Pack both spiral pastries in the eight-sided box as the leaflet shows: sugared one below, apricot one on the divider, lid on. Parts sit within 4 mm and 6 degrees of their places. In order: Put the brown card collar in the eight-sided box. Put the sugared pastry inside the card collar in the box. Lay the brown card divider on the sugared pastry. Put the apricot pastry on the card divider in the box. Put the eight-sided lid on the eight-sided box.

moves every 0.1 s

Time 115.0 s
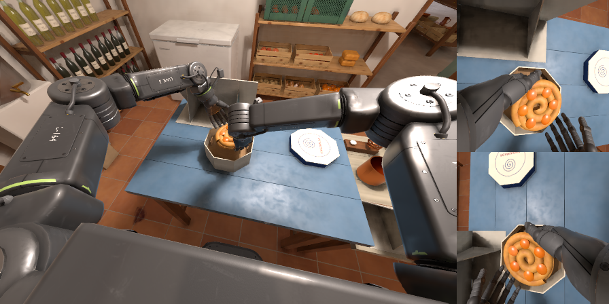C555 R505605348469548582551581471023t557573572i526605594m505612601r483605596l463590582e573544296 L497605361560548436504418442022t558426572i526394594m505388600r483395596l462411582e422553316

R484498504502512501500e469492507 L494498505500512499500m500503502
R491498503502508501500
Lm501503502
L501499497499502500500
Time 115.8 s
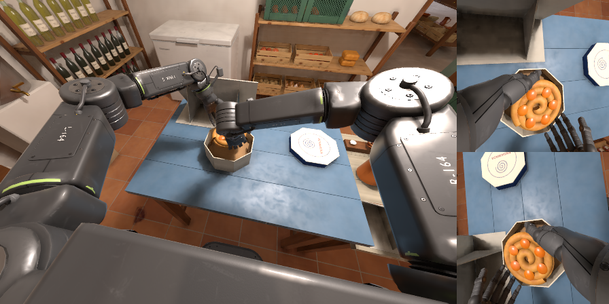C555 R502605349476548585548582468023t557573572i526605594m505613600r483606595l463590582e565542298 L496605362555548432499419442023t558426572i526394594m505388600r483394595l462411582e426554317

R499503500500500500500e495500501 L502502496501500500500r499503502
R500510501497500498500e491497501 L503509494503500501500m501502502
R500516502496500497500e487499502 L504517493504500502500
R500520503495500497500m500497501e486506503 L504521493505500502500
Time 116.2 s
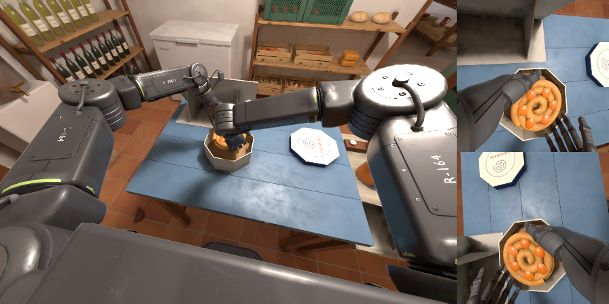C555 R502609349478551583550579464023t557573572i526605594m505612600r483606596l463590582e563541298 L496609361554552433500421439023t558426572i526394594m505387600r482394595l462411582e425555317

R499522503495500497500e488511503 L504523493505500502500
R499523503495500497500e488514503 L504523493505500502500
R499523503495500498500 L503523493505500503500m500503501
R499522503496500498500 L503522494505500503500r501504503
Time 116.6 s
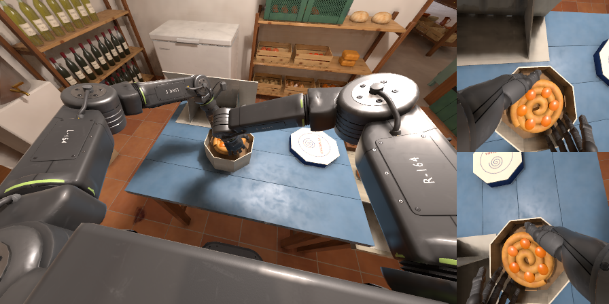C555 R502617350480558579553574459023t557573572i526605594m505612600r483606595l463590582e558544299 L497617360552558437503425434023t558426572i526394594m505387600r482394595l462411582e424557317

R499519502497500498500 L503519494504500502500m500503501
R499516501498500499500r500496502e495515501 L503516495503500501500
R500510501499500499500m501498502e497515501 L502511496
R500505501 Lr501505503
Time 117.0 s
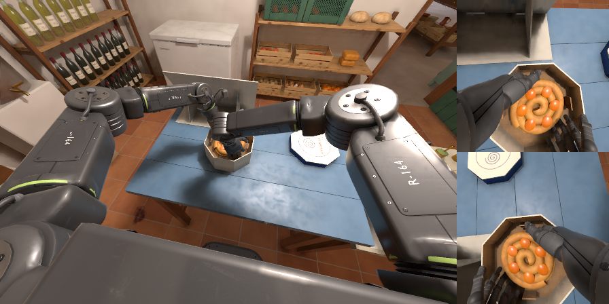C555 R502623351481561577554572457023t557573572i526605594m505613600r483606595l463590582e556549300 L497623360551561439504428431023t558426572i526394594m505387599r483394596l462411582e424559316

L502501497
R500500500 L502499497500500500500
Lr501504502
L502499497
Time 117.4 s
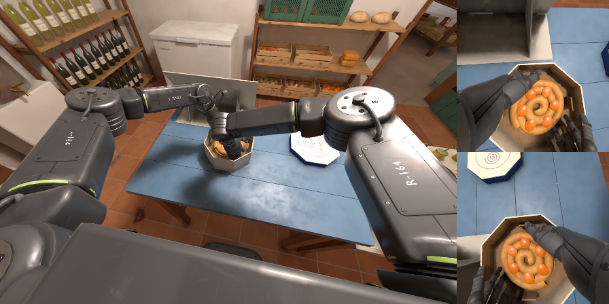C555 R501623351481561577555572457023t557573572i526605594m505613600r483606595l463590582e556550300 L497623360551561439504428431023t558426572i526394594m505387600r483394596l462411582e424559316

R501499500500500501500i500504497m500502499r499501500l499503498 L502499497500499500500i501497498m500498499r501500499l499497498
R502499502496502501500i501509493m500509493r499508495l498507495 L504499498502497503500i501492494m500491494r500493495l498493495
R503500503492504501500i501508494m500510492r499509493e499511500 L506500498505495506500m500490493r500492494
R505501503489506500500m499507494e497516500 L507500499506494509500i501495496m500491493r499492494l499496497
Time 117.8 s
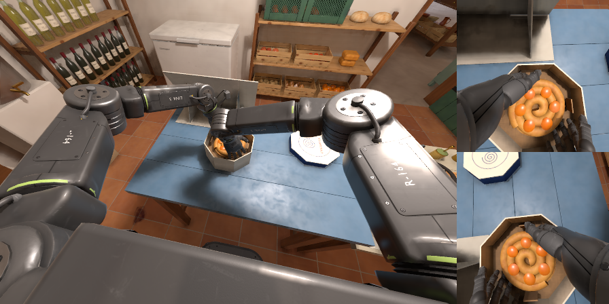C555 R502623352483565574553569451032t557573572i527614588m505622593r482614590l461596578e556551300 L498623360550565443510431429031t558426572i527387589m505378593r483387590l460404578e425558317

R505501503489506500500m499502498e496518500 L507501500507494510500m500497497r499496497
R504501502492505500500e498515499 L506500500505496507500m500501500r499499499
hold
L501499498501499501500
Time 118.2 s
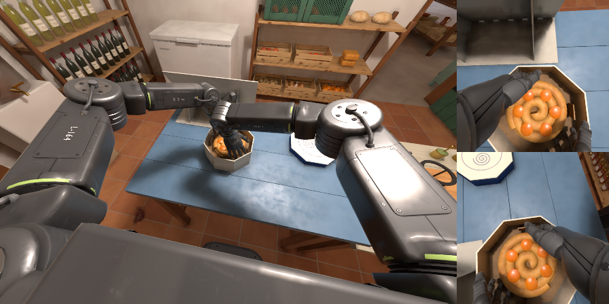C555 R503624353486572568550565442032t557573572i527614588m505622592r481616588l461597577e555556300 L499624360548572449518435426032t558426572i528386588m505378593r482385588l460403577e427554317

hold
hold
L501499499
hold
hold
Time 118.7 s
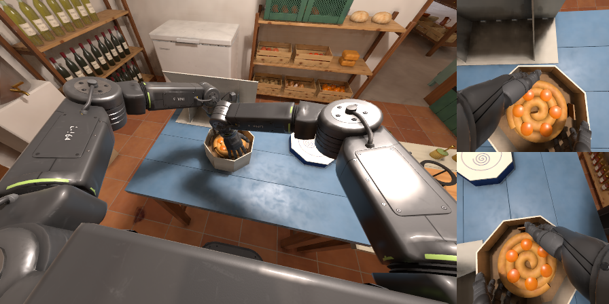C555 R503624353487572568550564442032t557573572i527614588m505622592r481616588l461597577e555556300 L500624360548572450518436426032t558426572i528386588m505378592r482385588l460403577e427554317

R503499498
hold
hold
hold
R501499499
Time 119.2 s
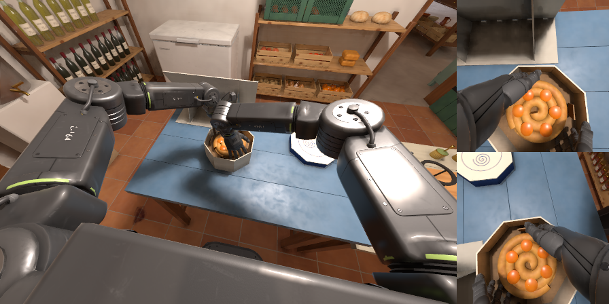C555 R504624353487572568550565442032t557573572i527614588m505622592r481616588l461597577e556556300 L500624360548572449518436426032t558426572i528386588m505378592r482385588l460403577e427554317

hold
hold
R501488499e500488500 L501488498
R501476499 L501476498
R501464499 L500464498
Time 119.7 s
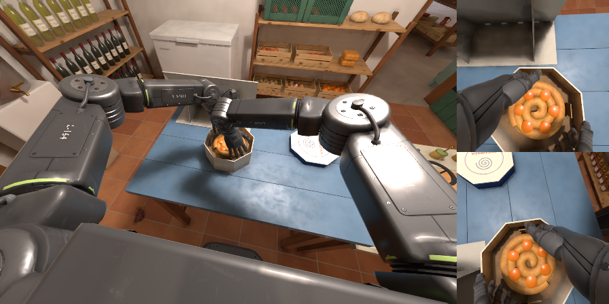C555 R504620353487572568550565442032t557573572i527614588m505622592r481616588l461597577e556553299 L500620360548572450518436426032t558426572i528386588m505378592r482385588l460403577e426553317

R500459497500499500500e499460498 L497459498500499500500
R497460491502493501500e501452496 L483460497499494499500
R493465483504486502500e504449493 L467464496499489496500
R490472475506479502500e509454490 L449470494498483494500
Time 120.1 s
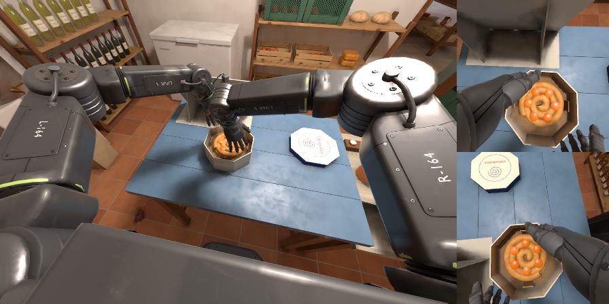C555 R502606349479569569555567450032t557573572i527614588m505622592r481616588l461597577e557539298 L493606359554570454523435428032t558426572i528386588m505378592r482385588l460403577e419546315

R488476470507475501500 L440475493498480492500e443492470
R488479468507475501500 L437479493497479492500e444495465
R489480469507476501500 L440481493497480492500e450499464
R492484475506480500500e515492495 L451485494497484494500e463501468
